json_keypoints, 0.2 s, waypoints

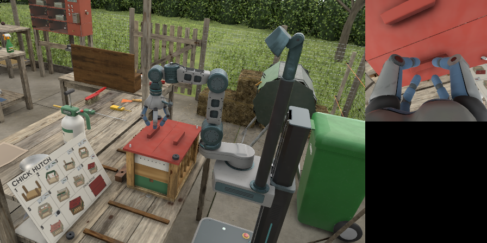R 508 101 299, -1 0 -100, 91 42 -1, 47, tips 0 -33 158, 33 0 158, 0 33 158, -32 0 158. Base. Camera 6 1245 950, 26 -85 -45, -94 -33 8
{"arm": {"points": [509.1, 101.2, 419.2, 477.8, 86.9, 299.4, 538.7, 115.4, 299.0], "thumb": [0.0, -33.2, 157.9], "index": [33.0, 0.0, 157.6], "middle": [0.0, 32.9, 157.9], "ring": [-32.3, 0.0, 157.5]}, "base": [0.0, 0.0, 0.000]}

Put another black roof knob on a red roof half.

{"arm": {"points": [538.0, 73.9, 419.1, 513.4, 51.3, 299.1, 563.2, 96.2, 299.2], "index": [33.1, 0.0, 157.6], "middle": [0.0, 32.8, 157.9], "ring": [-33.3, 0.0, 157.6]}}
